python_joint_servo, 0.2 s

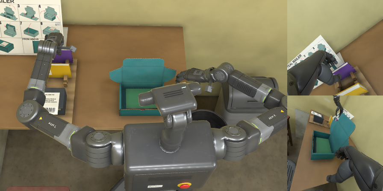R joints 59 62 -75 110 91 -42 -14, 408 -162 953, -9 18 -98, 57 82 10, 72, tips 15 3 125, 21 90 126, 4 90 126, -13 91 122, -27 91 109. L joints 58 52 -54 69 62 -46 9, 635 415 984, 17 -2 -99, -98 6 -17, 36, tips 15 -21 124, 21 -72 126, 4 -72 125, -12 -72 122, -28 -74 109. Torso joints 376. Base. Camera -437 170 2420, 48 -8 -87, -7 -100 5
right.servo_j([1.038, 1.074, -1.316, 1.928, 1.594, -0.740, -0.239])
right.gripper.move(0.072)
right.move_thumb(0.015, 0.003, 0.125)
right.move_index(0.021, 0.090, 0.126)
right.move_middle(0.004, 0.090, 0.126)
right.move_ring(-0.013, 0.091, 0.122)
right.move_little(-0.027, 0.091, 0.109)
left.servo_j([1.014, 0.915, -0.934, 1.207, 1.086, -0.798, 0.164])
left.gripper.move(0.036)
left.move_thumb(0.015, -0.021, 0.124)
left.move_index(0.021, -0.072, 0.126)
left.move_middle(0.004, -0.072, 0.125)
left.move_ring(-0.012, -0.072, 0.122)
left.move_little(-0.028, -0.074, 0.109)
torso.move(0.376)
base.move(0.000, 0.000, 0.000)

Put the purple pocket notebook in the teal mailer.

right.servo_j([1.037, 1.076, -1.316, 1.931, 1.594, -0.739, -0.238])
right.move_index(0.021, 0.091, 0.126)
right.move_little(-0.027, 0.092, 0.108)
left.servo_j([1.040, 0.831, -0.924, 0.982, 1.172, -0.741, -0.031])
left.move_little(-0.027, -0.074, 0.109)
